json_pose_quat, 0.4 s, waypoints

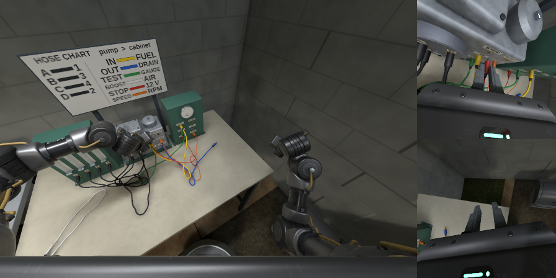R 547 -337 187, 57 -23 -79, -60 -77 -21, 25. L 607 314 161, 67 1 -74, 46 -79 41, 12. Base. Head 0 48. Camera 129 0 718, 67 0 -74, 0 -100 0
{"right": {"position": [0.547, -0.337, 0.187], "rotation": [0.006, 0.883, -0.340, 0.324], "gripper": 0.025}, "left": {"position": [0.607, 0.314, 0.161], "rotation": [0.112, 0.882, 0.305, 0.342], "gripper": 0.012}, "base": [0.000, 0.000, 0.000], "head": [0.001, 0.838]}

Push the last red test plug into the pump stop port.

{"right": {"position": [0.547, -0.337, 0.186]}, "left": {"position": [0.622, 0.325, 0.160], "rotation": [0.113, 0.880, 0.305, 0.346], "gripper": 0.000}}
